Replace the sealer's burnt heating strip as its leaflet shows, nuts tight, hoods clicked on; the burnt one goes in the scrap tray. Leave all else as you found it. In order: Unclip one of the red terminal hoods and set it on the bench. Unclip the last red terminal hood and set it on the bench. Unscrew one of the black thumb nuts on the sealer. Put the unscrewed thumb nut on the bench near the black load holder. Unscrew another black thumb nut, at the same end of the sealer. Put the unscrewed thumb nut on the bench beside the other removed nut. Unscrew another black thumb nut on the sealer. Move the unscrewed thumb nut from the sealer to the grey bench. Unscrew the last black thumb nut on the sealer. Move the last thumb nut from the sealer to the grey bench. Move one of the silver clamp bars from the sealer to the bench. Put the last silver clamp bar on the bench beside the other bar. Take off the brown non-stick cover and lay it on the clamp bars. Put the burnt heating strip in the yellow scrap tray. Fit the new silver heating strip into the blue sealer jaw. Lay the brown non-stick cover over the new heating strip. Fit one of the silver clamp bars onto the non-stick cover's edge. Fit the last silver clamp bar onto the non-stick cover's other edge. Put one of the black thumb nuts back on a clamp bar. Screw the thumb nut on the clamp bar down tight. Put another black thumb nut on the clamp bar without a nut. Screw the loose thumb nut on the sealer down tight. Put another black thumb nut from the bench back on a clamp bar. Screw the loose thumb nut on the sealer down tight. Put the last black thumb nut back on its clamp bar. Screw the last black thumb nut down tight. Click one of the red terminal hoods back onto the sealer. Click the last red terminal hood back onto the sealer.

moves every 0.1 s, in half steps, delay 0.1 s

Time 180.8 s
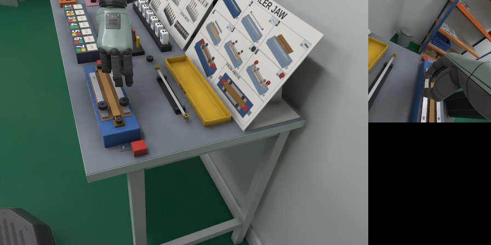C543 R467612414501600501504501400028t519532649i531579650m508580650r487548579e392546394

R508504442498558501500
R506516458499542503500
R504530476501524502500
R501532490500510500500
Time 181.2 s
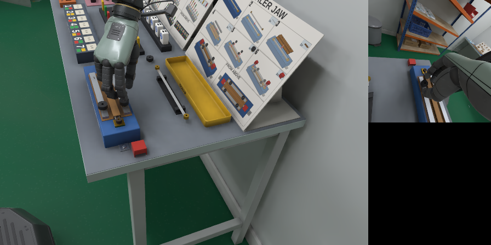C543 R469614402500600500464500407028t519532649i531579650m508580650r487548579e402541391

R499524498t500502500i500497500m500498500
R498514501t500505500i500494500m500495500
Rt500505500
Rt500505500m500496500
